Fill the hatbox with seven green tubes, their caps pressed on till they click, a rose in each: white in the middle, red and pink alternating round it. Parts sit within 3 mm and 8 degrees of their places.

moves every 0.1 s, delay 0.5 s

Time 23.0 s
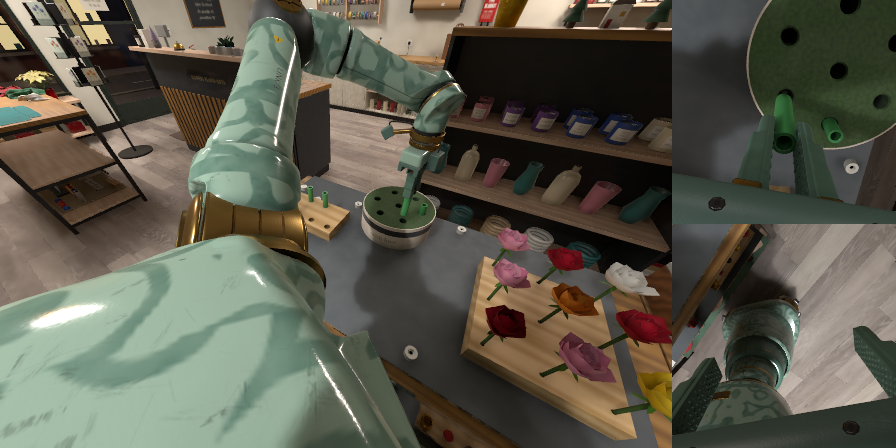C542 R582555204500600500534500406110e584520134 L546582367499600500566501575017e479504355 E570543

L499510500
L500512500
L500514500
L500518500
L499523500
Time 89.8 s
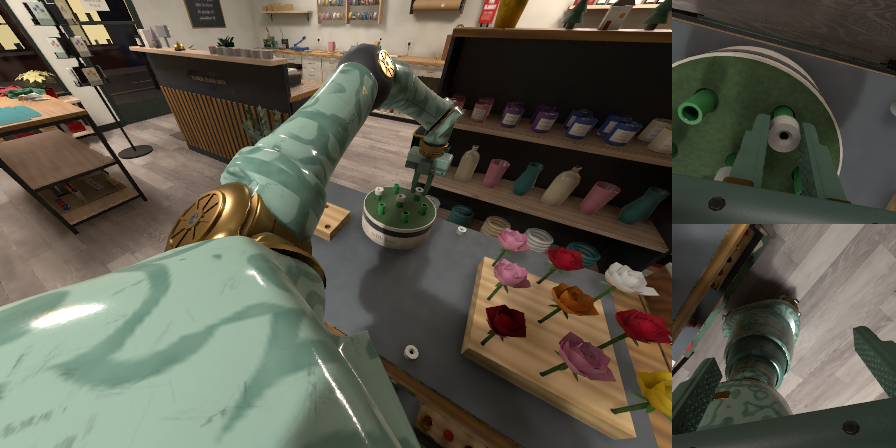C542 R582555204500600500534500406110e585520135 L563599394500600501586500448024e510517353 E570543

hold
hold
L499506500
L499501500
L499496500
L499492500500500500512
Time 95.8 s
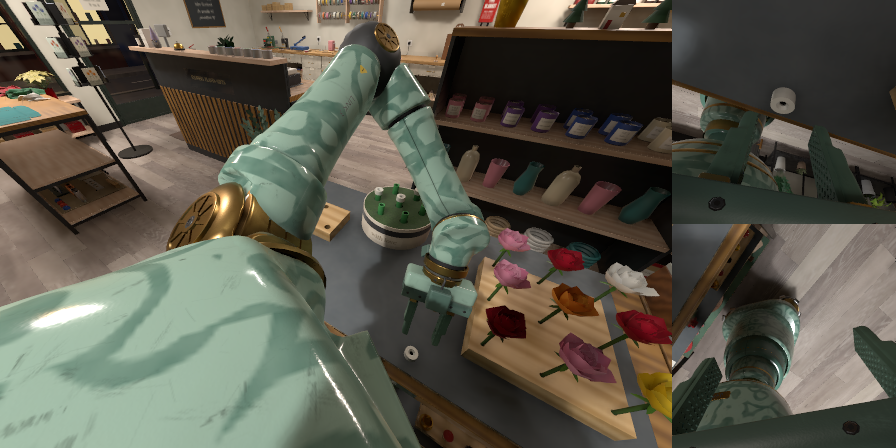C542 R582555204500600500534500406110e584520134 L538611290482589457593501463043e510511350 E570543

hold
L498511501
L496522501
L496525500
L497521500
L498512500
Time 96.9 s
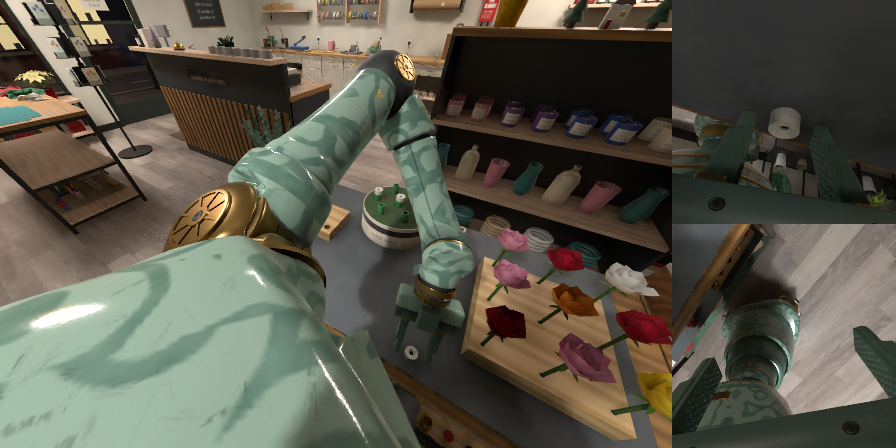C542 R582555204500600500534500406110e584520134 L536622288482587455593500463046e517519349 E570543

hold
L499498500
L500488501
L501477505
L502473520
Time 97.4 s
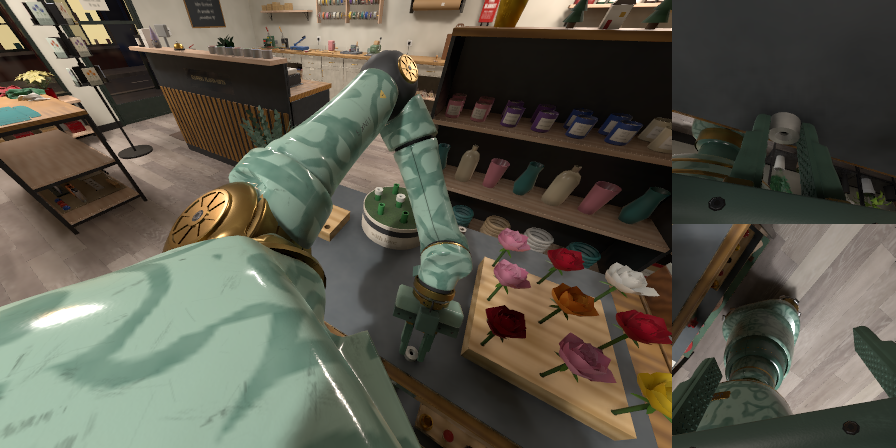C542 R582555204500600500534500406110e584520134 L536623288483588456593500463024e518519349 E570543

L503475536
L505479546
L506482549
L506483550e472501509
L506483550
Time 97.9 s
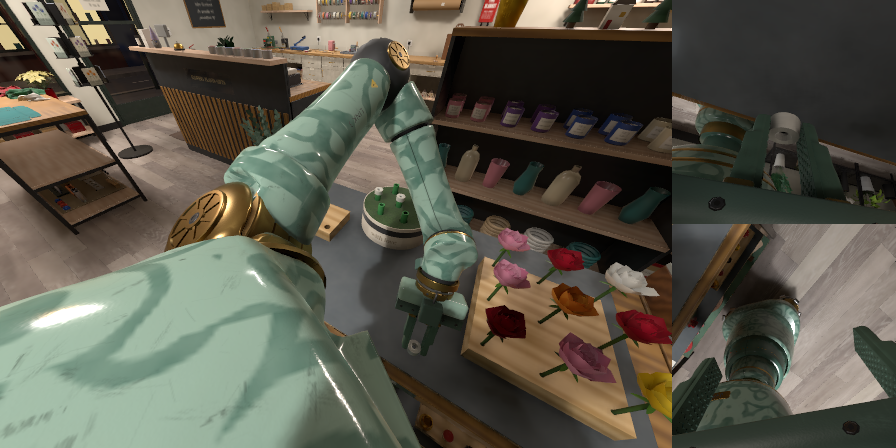C542 R582555204500600500534500406110e584520134 L536616290483588456593500463024e514516350 E570543

L506484551
L506484551501500501500
L506484551
L506483551
L506484551
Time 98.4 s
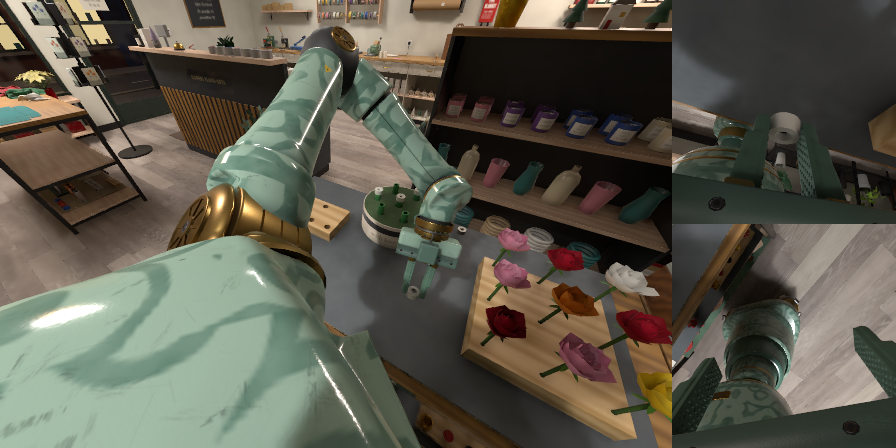C542 R582555204500600500534500406110e584520134 L540605314483588455593499463024e496512356 E570543

L506484551
L506484549
L506484547
L504487538
L503491527
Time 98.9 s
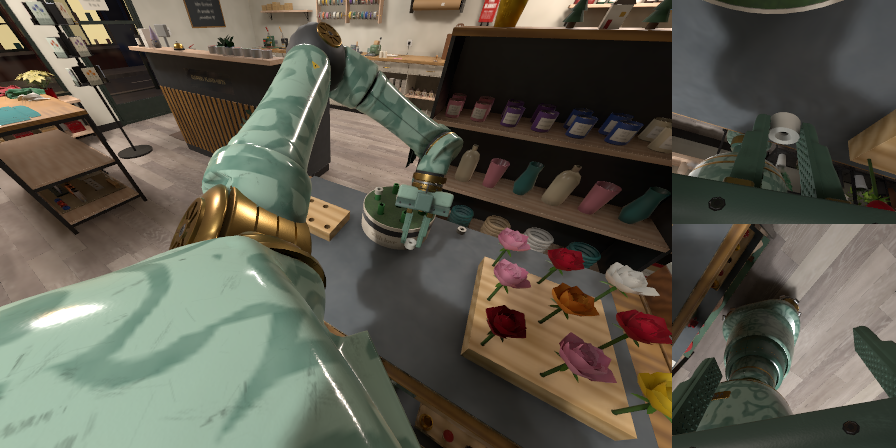C542 R582555204500600500534500406110e584520134 L543597339483588455593500464024e491512357 E570543

L502496515
hold
hold
hold
L500507500
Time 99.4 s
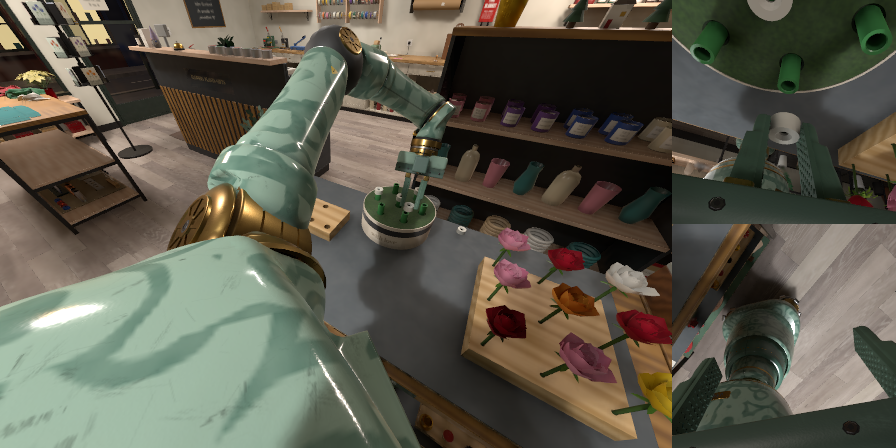C542 R582555204500600500534500406110e584520134 L546588365483588455593500464024e497512355 E570543

L500515501
L499518501
L499516500
L499514500
L500512500
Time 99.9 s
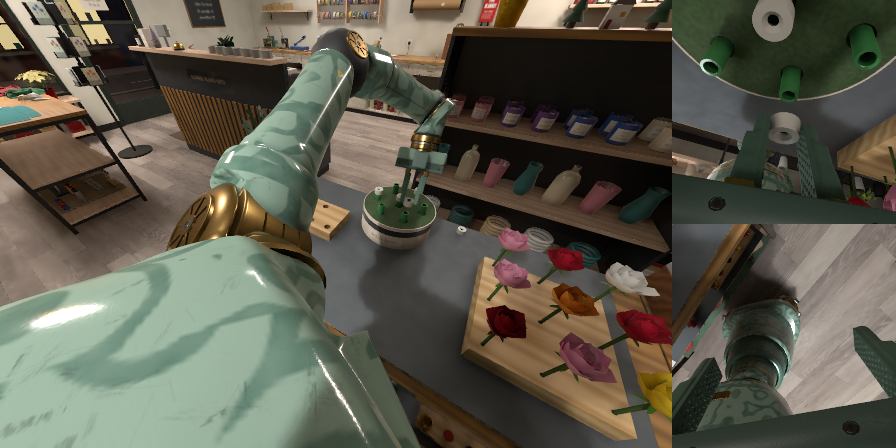C542 R582555204500600500534500406110e584520134 L546588367482588455593500463024e500513355 E570543

L500511500
L499513500
hold
hold
hold
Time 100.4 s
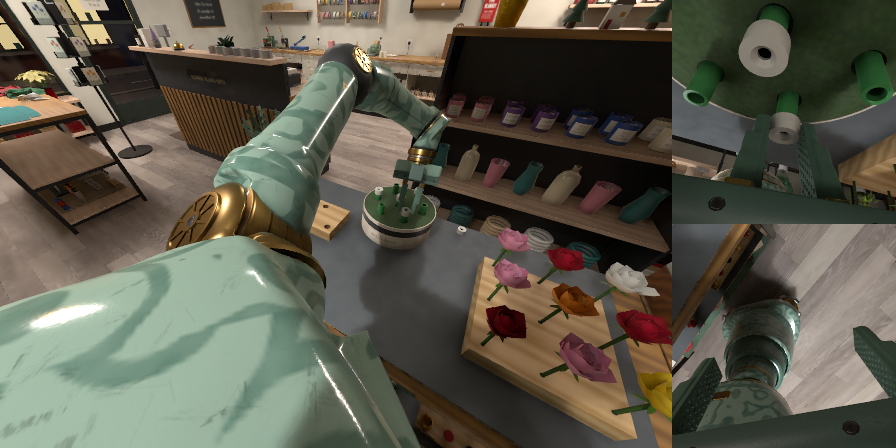C542 R582555204500600500534500406110e584520134 L546597367482588455593500463024e502517356 E570543

hold
L498505501
L499499501501500500518
L499498501
hold
hold
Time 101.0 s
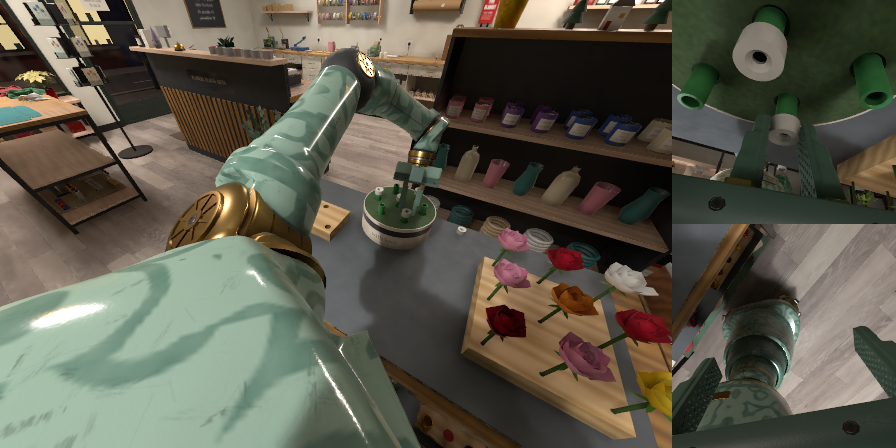C542 R582555204500600500534500406110e585520135 L547598368482587455593500464024e503519357 E570543

L500497500
L500488500
L496479500
L481481497e474489504
L464491495e458491507
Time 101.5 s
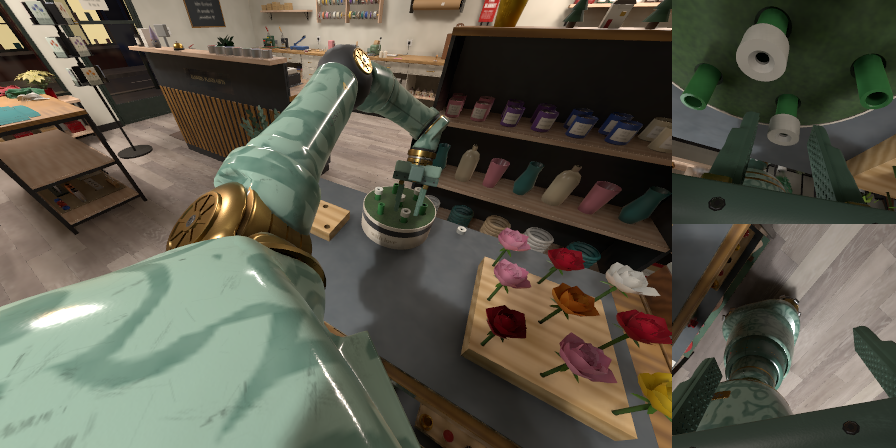C542 R582555204500600500534500406110e584520134 L546597367482588455593500464042e502518356 E570543

L454502495e451497508
L451509494500500500503e450501506
L450513493e450506504
L450514493
L450513493
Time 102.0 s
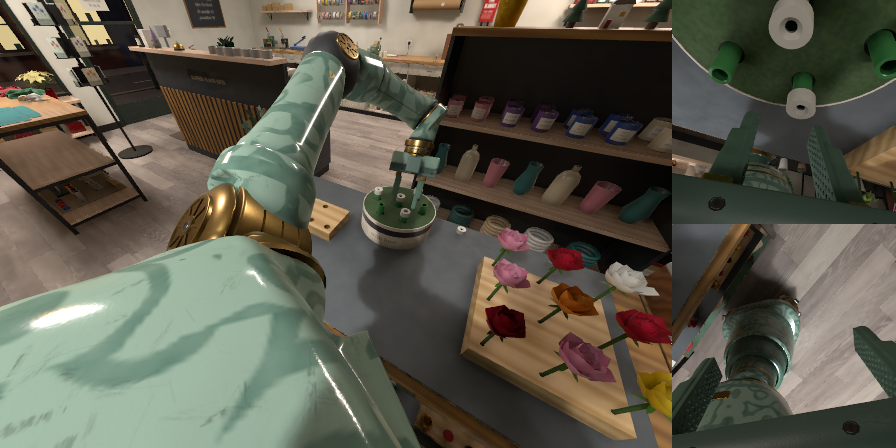C542 R582555204500600500534500406110e584520134 L541590367483588456593500464042e496514357 E570543

L450513492
L450514492
L449513493
L449513494
L449513494
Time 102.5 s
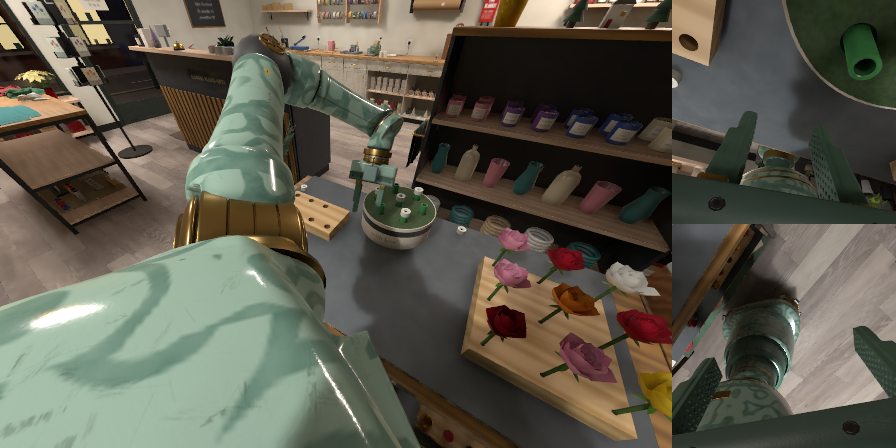C542 R582555204500600500534500406110e584520134 L516596363484588456593499464045e469515359 E570543

L450512494
L454512494
L468515495500500501500
L483517497
L493511500
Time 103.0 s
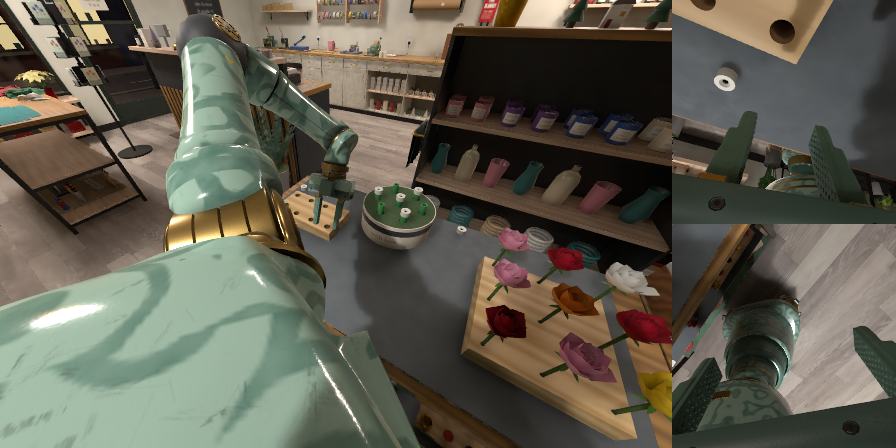C542 R582555204500600500534500406110e584520134 L490603359483588456593499463045e453509353 E570543

hold
hold
hold
L500507499
L499514499
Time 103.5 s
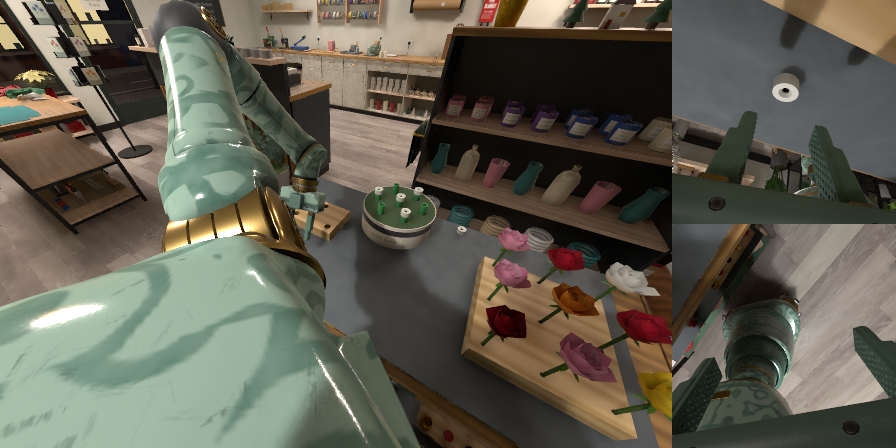C542 R582555204500600500534500406110e584520134 L473612357483588455593500464045e448506350 E570543

L499518499
L499519500
L499517499
L499514499
L499508499
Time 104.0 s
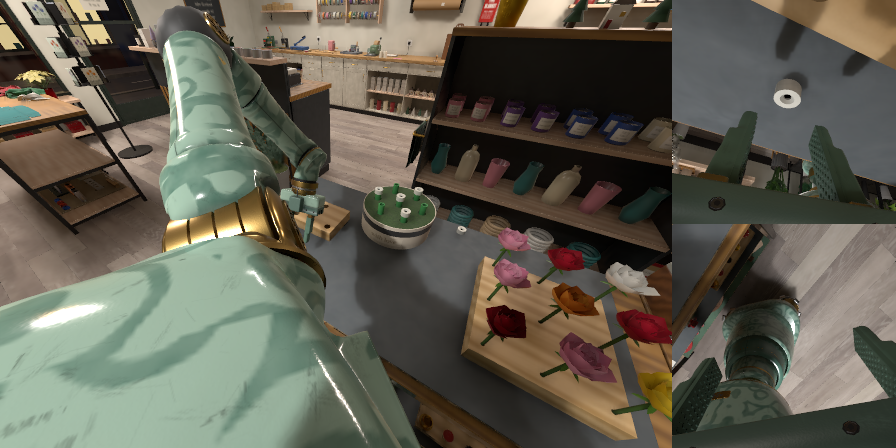C542 R582555204500600500534500406110e584520134 L472613357483588456593500464045e449507351 E570543

hold
L500500500
L500500500500500500460
L500500500500500500460
L500500500500500500460
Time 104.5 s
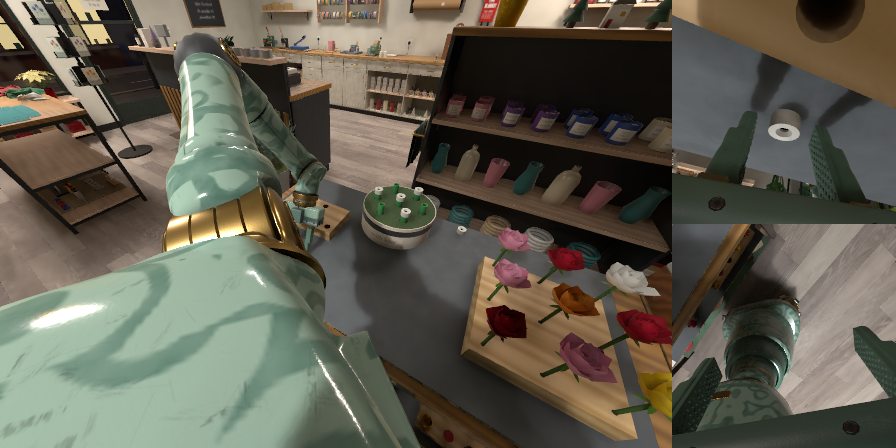C542 R582555204500600500534500406110e584520134 L472623357483588455593500464045e450514354 E570543

hold
L500497500
L501488500
L504478501
L516473505
L530473510
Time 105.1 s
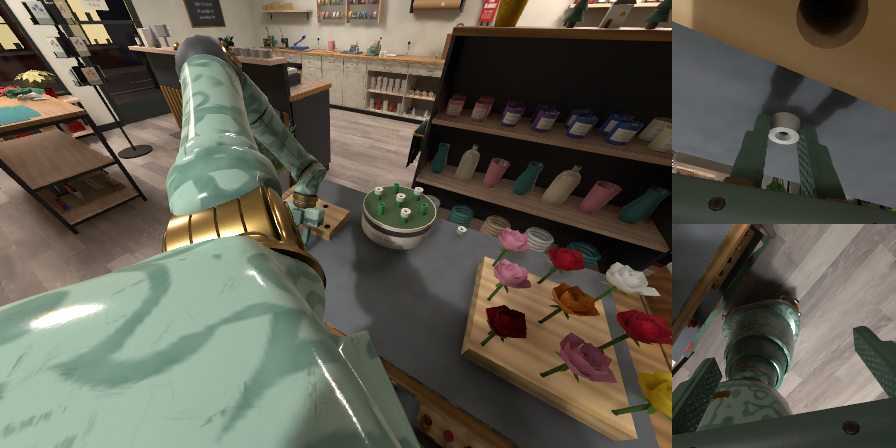C542 R582555204500600500534500406110e584520134 L472623357483588455593500464024e450515354 E570543

L539476513
L543479514
L544480514
L544480514
L544481514
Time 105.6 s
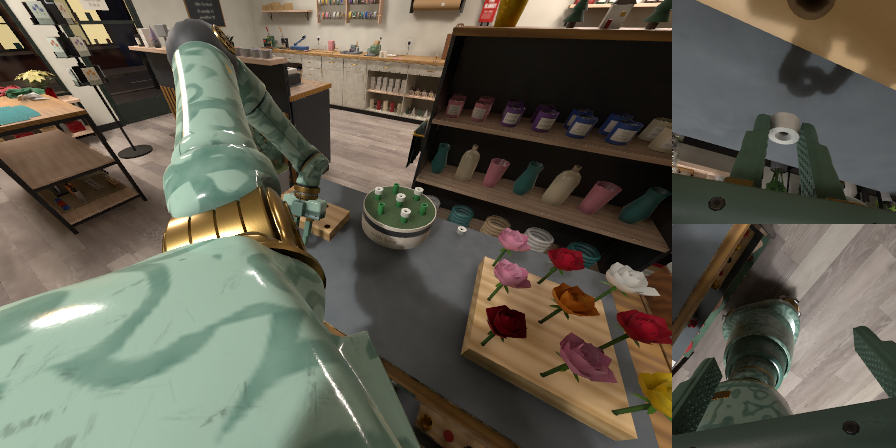C542 R582555204500600500534500406110e584520134 L475615358483588456593500464024e450510353 E570543

L545481514
L545480515
L544480515
L544480514
L543481512
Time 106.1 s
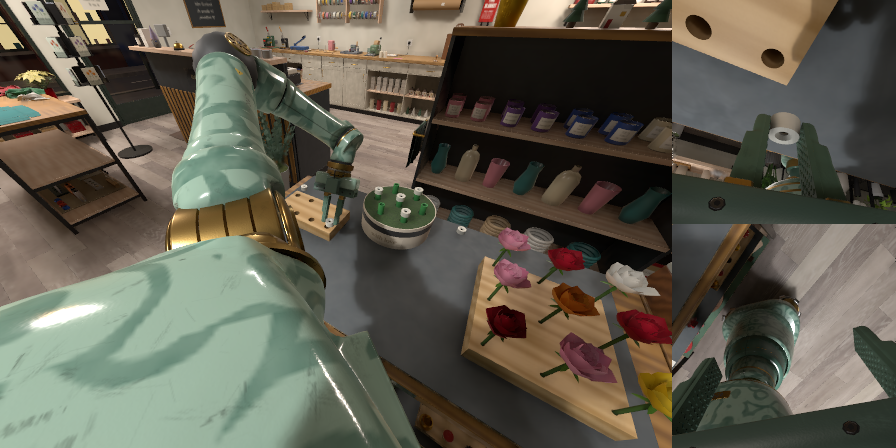C542 R582555204500600500534500406110e584520134 L497603365482588456593501463024e456515357 E570543

L535485509
L524490507
L513494504
hold
hold
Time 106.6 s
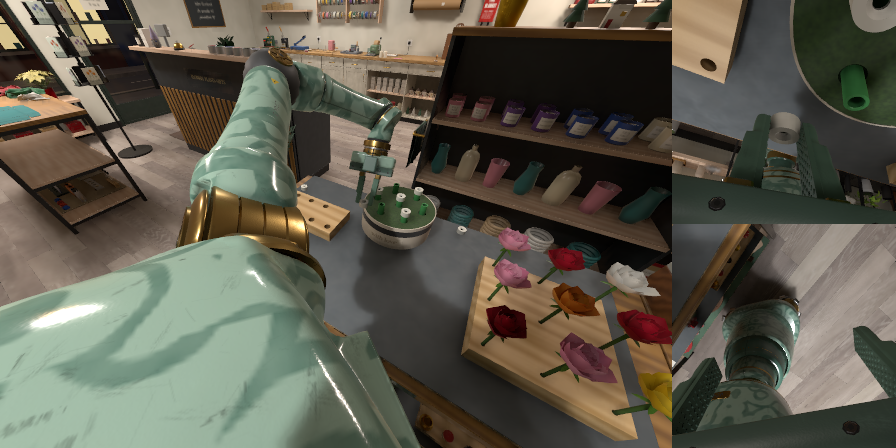C542 R582555204500600500534500406110e584520134 L520592373482587455593501464024e474518360 E570543

L499500500
hold
hold
L499508499
L499516499
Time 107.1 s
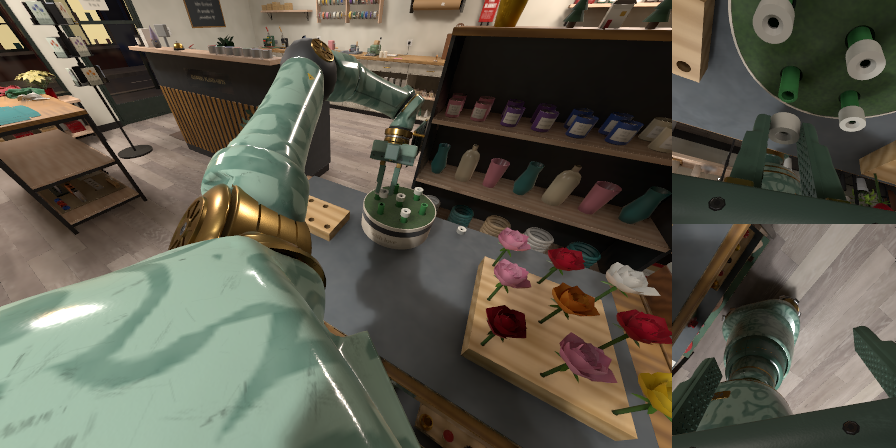C542 R582555204500600500534500406110e584520134 L532588377483588455593500464024e487516359 E570543

L499518500
L500515500
L500513499
L499512499
L499511500
L499512501
L499512501
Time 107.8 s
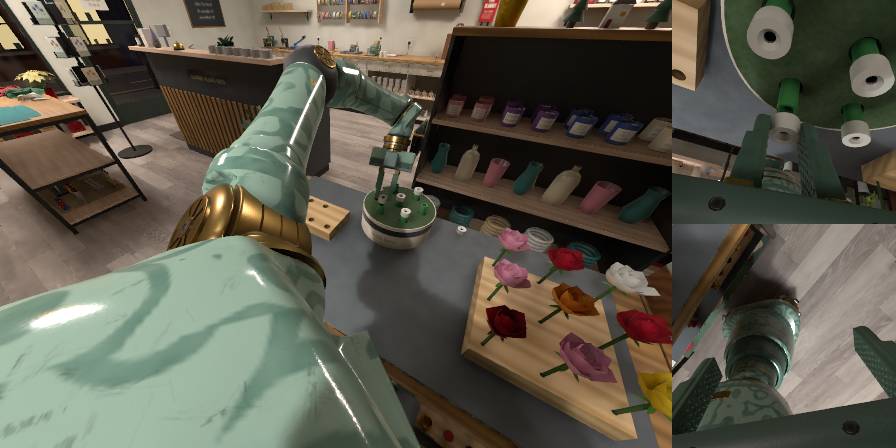C542 R582555204500600500534500406110e584520134 L531592376482588455593501464024e488518360 E570543

hold
hold
L498504501
L498498501501501500518
hold
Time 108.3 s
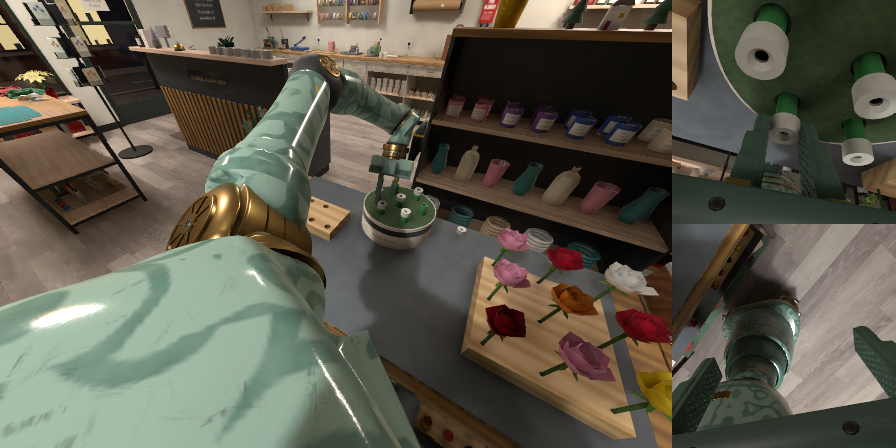C542 R582555204500600500534500406110e584520135 L532598377483588455593500464024e490521361 E570543

L499498500
L499498499
L500496499
L499486501
L496477504501499499500
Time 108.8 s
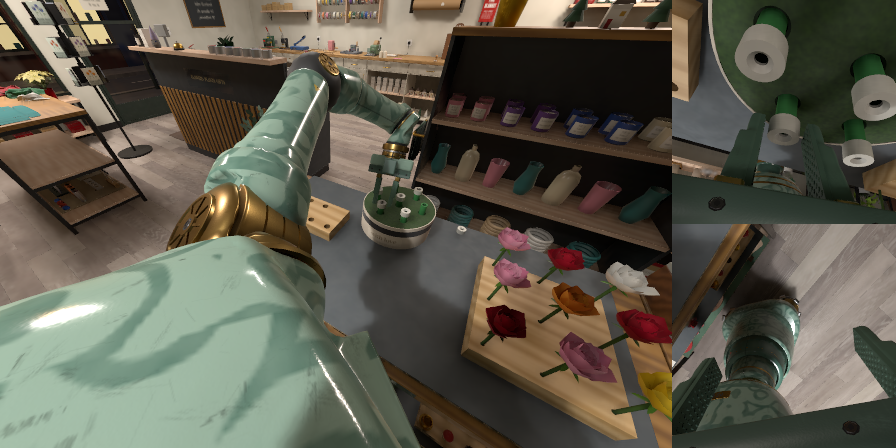C542 R582555204500600500534500406110e584520134 L531597376482588455593500463032e489520360 E570543

L484483515506498497500
L469496528511498496500
L461507536513497496500e455509503
L460514538514497496500
L460516539515497496500
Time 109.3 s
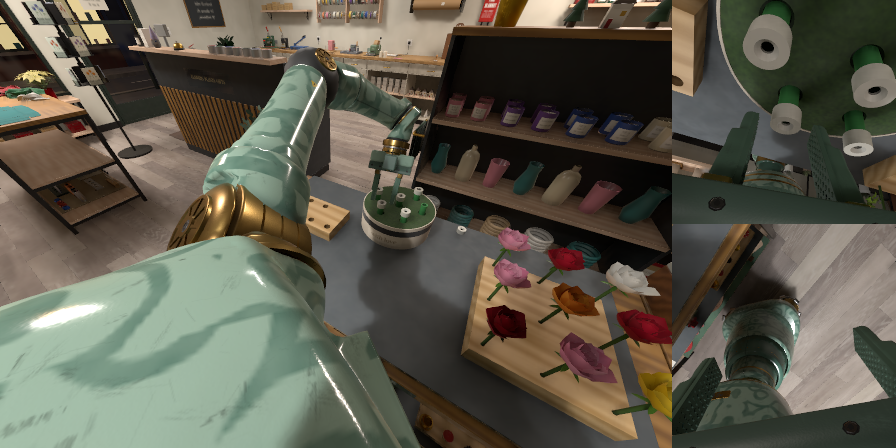C542 R582555204500600500534500406110e584520134 L531593377482588456593500463042e488519360 E570543

L460516539515497496503
L460516538515497496500
L460516538516498496500
L459515538516497496500
L458513539516497497500
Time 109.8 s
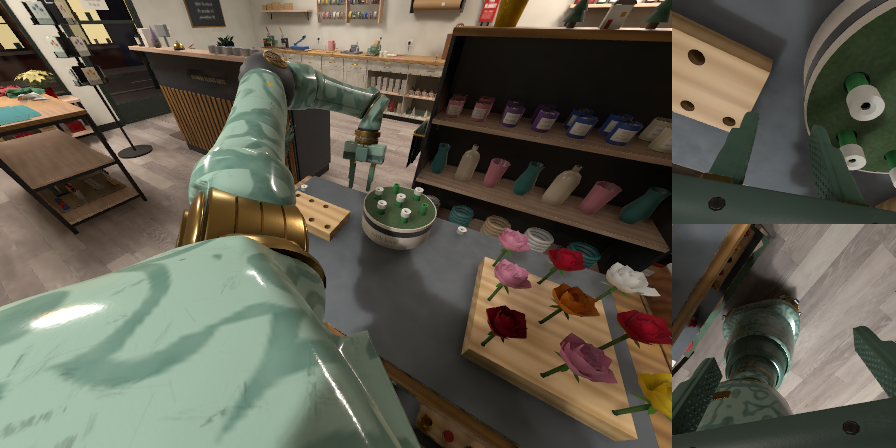C542 R582555204500600500534500406110e584520134 L514595393492596475595500468042e469520361 E570543

L458513539516497497500
L458513540516497497500
L459512539516497497500
L460511537515497497500
L467509530512497498500
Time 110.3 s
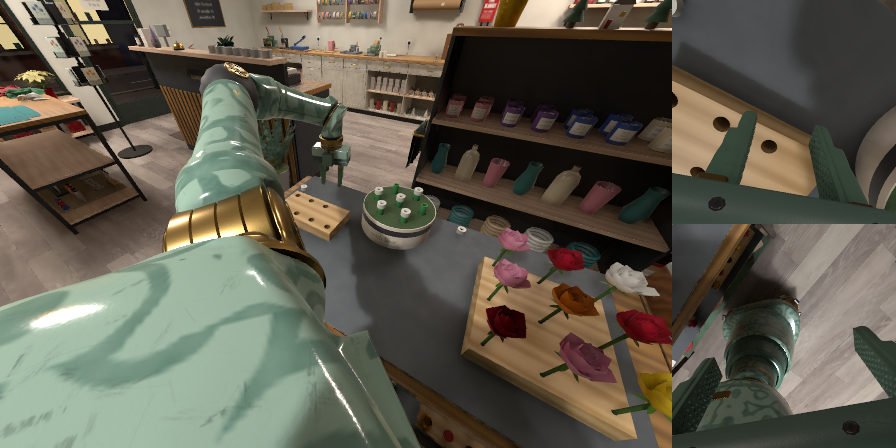C542 R582555204500600500534500406110e584520134 L494603414501600502596499474045e453524358 E570543

L475506522510498499500
L486502513
hold
hold
hold
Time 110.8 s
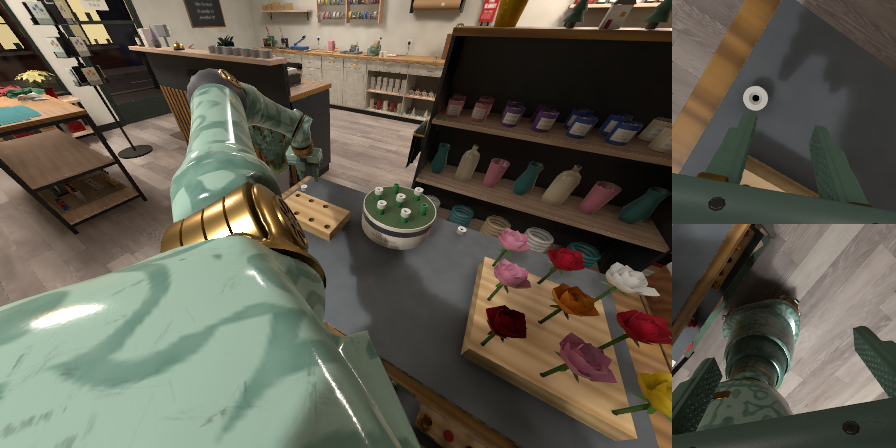C542 R582555204500600500534500406110e584520134 L474611433506596528598500479045e448525357 E570543

L499507500
L499515499
L500519499
L500519500
L500518500
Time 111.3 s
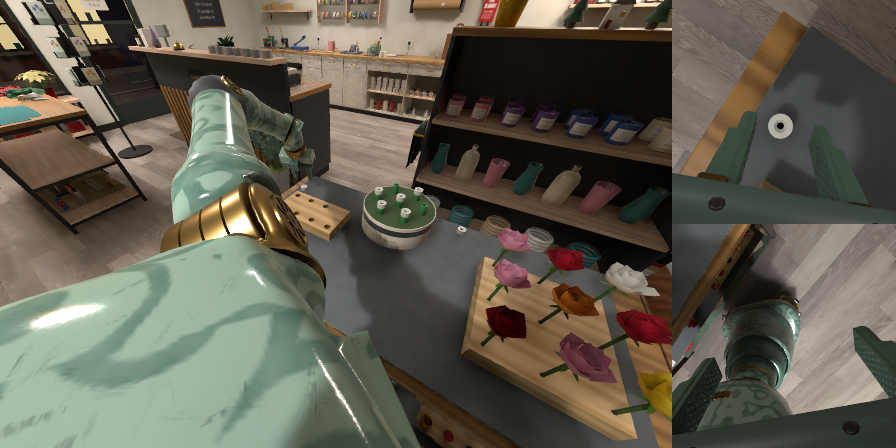C542 R582555204500600500534500406110e584520134 L469612438507594534598500480045e447527357 E570543

L500515499
L499508499
hold
hold
L500499500500500499460
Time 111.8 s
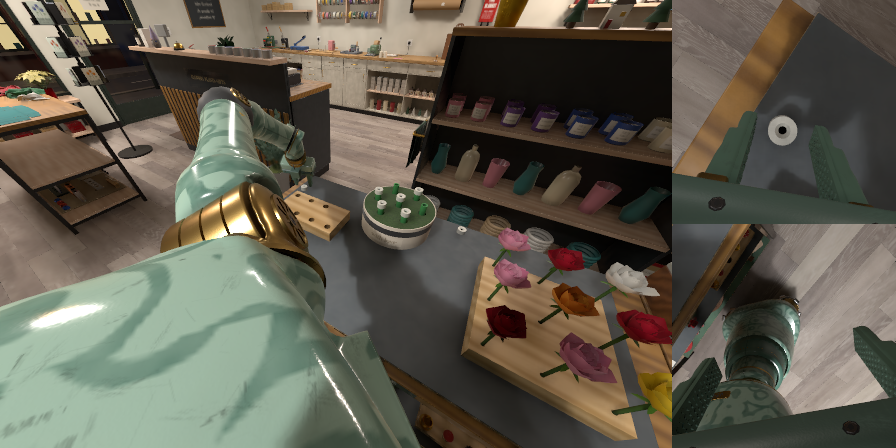C542 R582555204500600500534500406110e584520134 L469621438507594534598500480045e449532358 E570543

L500499500500500499460
L500500500500500500463
hold
L500497500
L501487499
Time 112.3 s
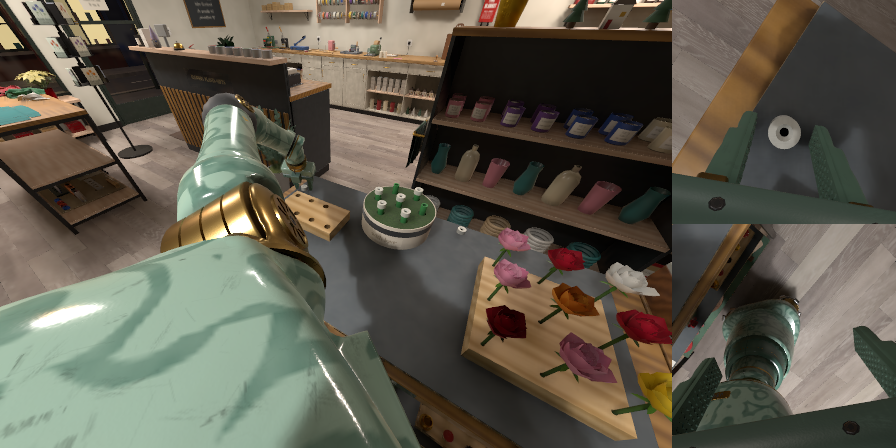C542 R582555204500600500534500406110e584520134 L469624438507594534598500480045e450534359 E570543

L506475497
L522472490
L538475483
L547479480
L549482479
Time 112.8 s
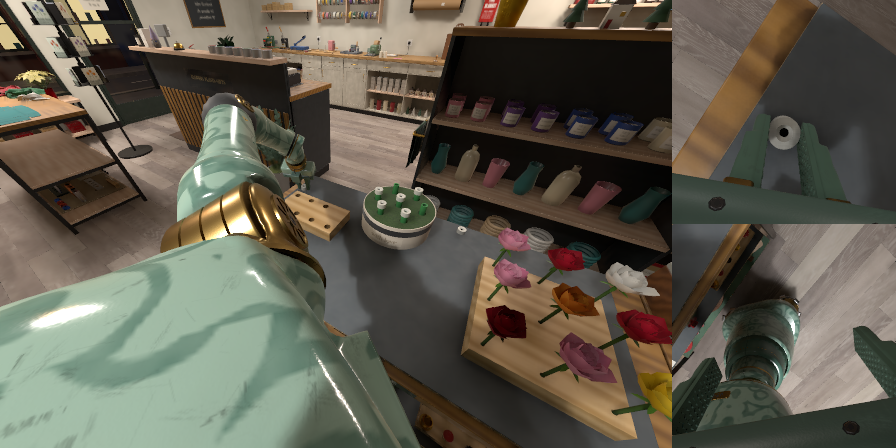C542 R582555204500600500534500406110e584520134 L469623438507594534598500480024e450534358 E570543

L549483478
L549483478500500499500
L550483478e507503503
L550484478
L550484479
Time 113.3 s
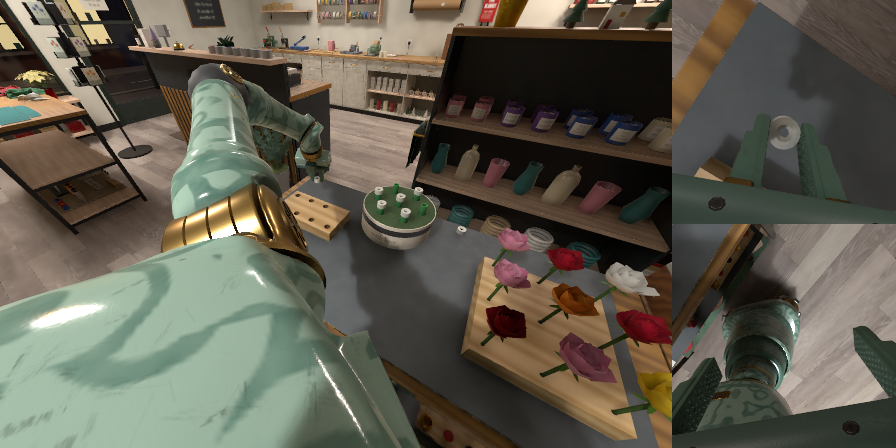C542 R582555204500600500534500406110e584520134 L485610430506594535598501480024e449524357 E570543

L549484479
L544485481
L537485484e521499505
L538485484e530479502
L544484481
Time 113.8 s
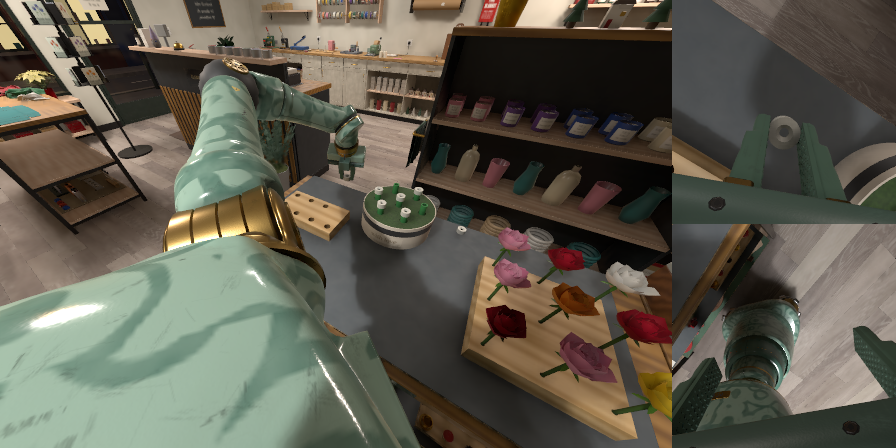C542 R582555204500600500534500406110e584520134 L512600419507594535598500480024e454522358 E570543

L545485480
L538487483
L526491488
L513495494
hold
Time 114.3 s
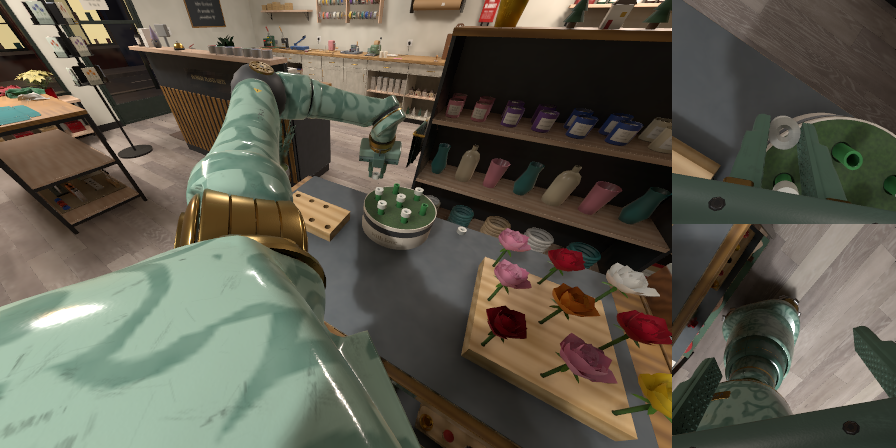C542 R582555204500600500534500406110e584520134 L534593409506594535598501481024e465524361 E570543

hold
hold
hold
L499507501
L499515501
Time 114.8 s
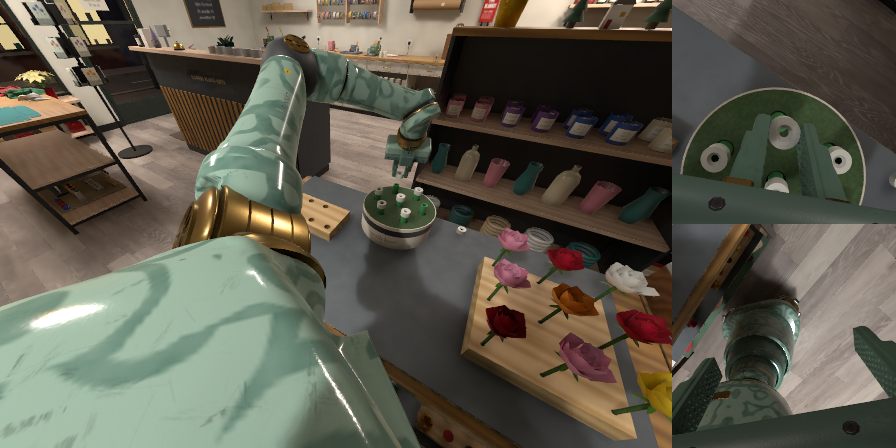C542 R582555204500600500534500406110e584520134 L548588403506594535598500481024e480515360 E570543

L499518501
L499516500
L499513499
L499511499
L500511500
L500510500
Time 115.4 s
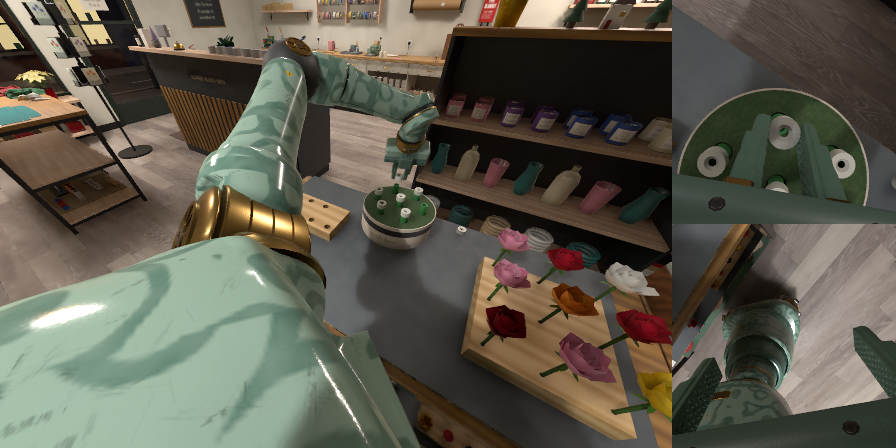C542 R582555204500600500534500406110e584520134 L548591403507594535598500481024e480517360 E570543

L499511500
hold
hold
hold
L499503501
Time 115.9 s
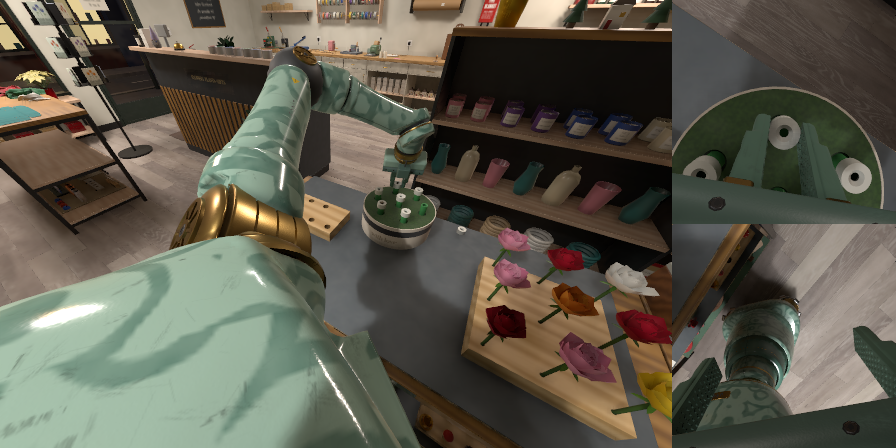C542 R582555204500600500534500406110e584520134 L548597403507593535598500481024e482519361 E570543

L499497501498500500518
L499496500
hold
hold
L500497500
L500487500
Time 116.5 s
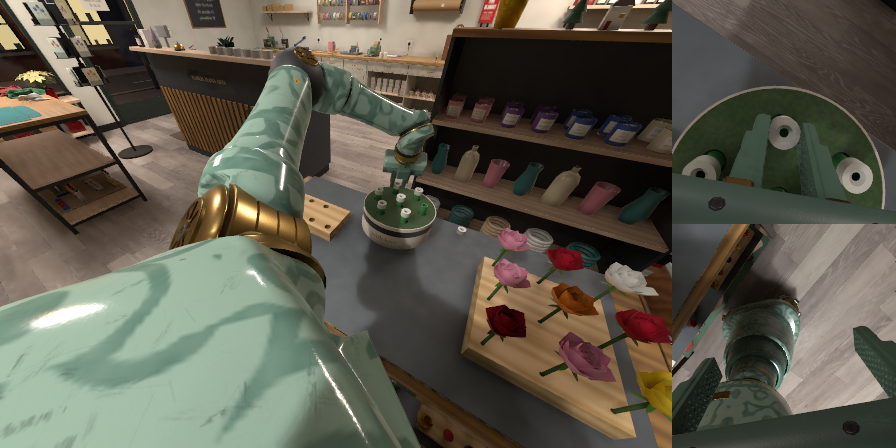C542 R582555204500600500534500406110e584520135 L548598403507593536598500481024e482519361 E570543

L500475496500500500503
L499471478
L498475460500500500504e485488496
L498481449e486489496
L498486445500500500504e491490496
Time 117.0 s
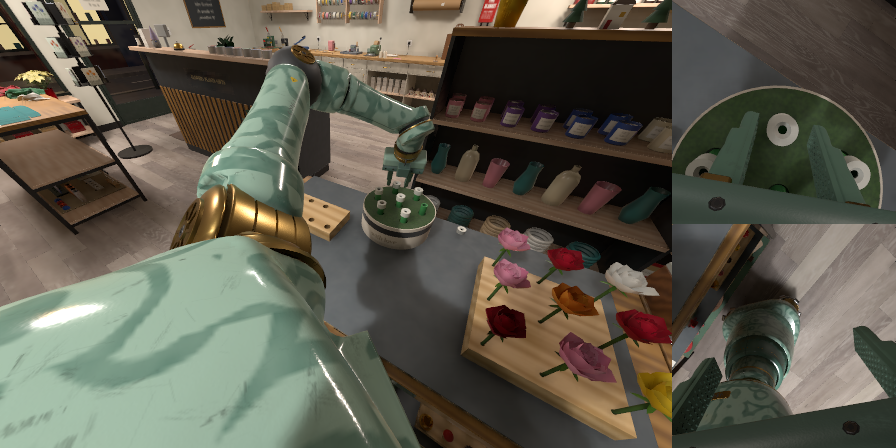C542 R582555204500600500534500406110e584520134 L548597403507594534598500481042e481518360 E570543

L498489444
L498489444500500501504
L498488443
L498489443499500500504
L498489444
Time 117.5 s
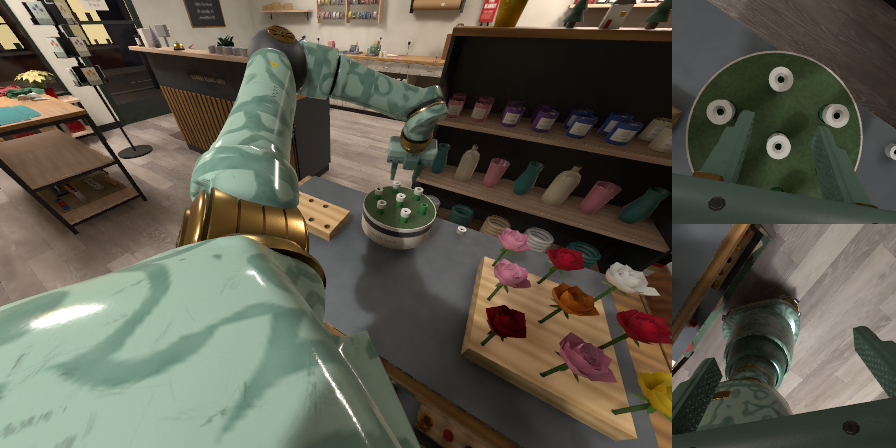C542 R582555204500600500534500406110e584520134 L547584388507594535598499480049e475512359 E570543

L498489443499500500504
L498489443
L498489442499500501503
L498489443
L498490446
